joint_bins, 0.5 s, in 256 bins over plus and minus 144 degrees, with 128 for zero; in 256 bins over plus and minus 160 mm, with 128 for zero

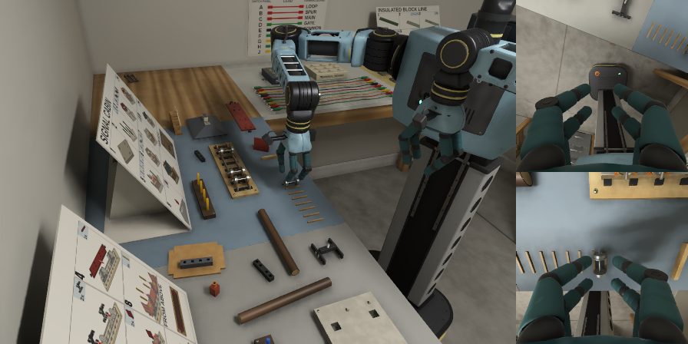R joints 84 64 -93 124 -98 84 -11, 390 -222 44, 0 0 -100, -32 -95 0, 26, tips 19 -21 131, 19 22 131, -19 21 131, -19 -22 131. L joints 109 35 -85 125 -68 94 1, 317 68 211, -1 0 -100, 0 -100 0, 30, tips 19 23 131, 19 -23 131, -19 -23 131, -19 23 131. Torso joints 681. Base. Camera 964 313 588, -53 -62 -58, -78 62 4

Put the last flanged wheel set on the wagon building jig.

126 127 127 127 126 126 128 59 128 128 128 128 128 128 128 128 128 128 128 128 128 128 128 128 128 128 128 69 128 128 128 128 128 128 128 128 128 128 128 128 128 128 128 128
